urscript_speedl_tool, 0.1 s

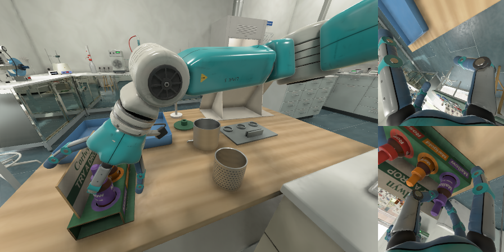R -163 191 164, -57 82 -9, 14 -1 -99, 18, tips 0 -16 122, 75 0 122, 0 16 123, -75 0 122. L -463 97 98, -14 78 61, 51 58 -63, 66, tips 0 40 120, 96 0 109, 0 -40 120, -95 0 110. Base. Head -24 27. Camera 292, 0 45 89, 100 0 0

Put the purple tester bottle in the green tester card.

speedl(in_tool([0.017, -0.003, 0.018, 0.00, 0.00, 0.00]), a=5) # right
rq_move(248) # right
set_thumb([0.000, 0.000, 0.000]) # right
set_index([0.000, 0.000, 0.000]) # right
set_middle([0.000, 0.000, 0.000]) # right
set_ring([0.000, 0.000, 0.000]) # right
speedl(in_tool([0.000, 0.000, 0.000, 0.00, 0.00, 0.00]), a=5) # left
rq_move(121) # left
set_thumb([0.000, 0.000, 0.000]) # left
set_index([0.000, 0.000, 0.000]) # left
set_middle([0.000, 0.000, 0.000]) # left
set_ring([0.000, 0.000, 0.000]) # left
set_base([0.000, 0.000, 0.00])
set_head([0.00, 0.00])
